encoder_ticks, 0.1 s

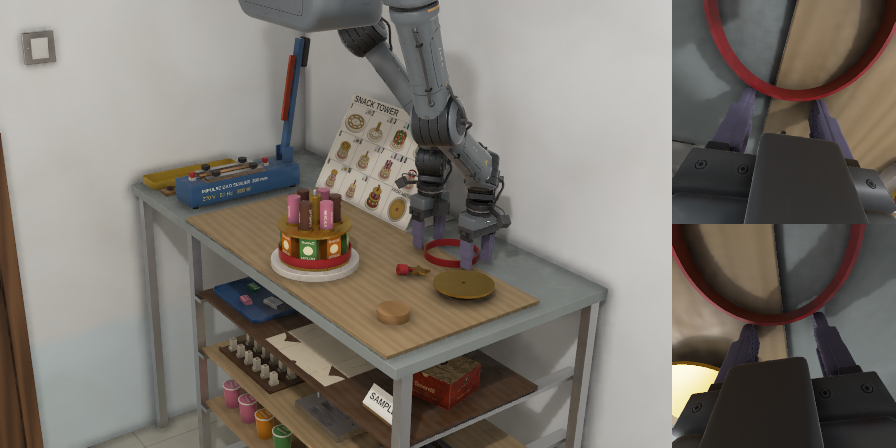R joints 12 2 -30 50 -16 -59 -53, 400 -106 28, 0 1 -100, 100 10 0, 60. L joints 48 -2 -123 41 -40 -8 58, 385 53 29, 0 0 -100, -100 -10 0, 60. Torso joints 787. Base. Camera -1002 -1550 935, 53 76 -38, 82 -57 1
2188,2071,1712,2618,1866,1378,1443,60,2597,2020,650,2511,1588,1954,2703,60,787,0,0,2048

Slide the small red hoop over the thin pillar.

2191,2068,1709,2610,1870,1382,1443,60,2592,2014,649,2498,1590,1957,2700,60,787,0,0,2048
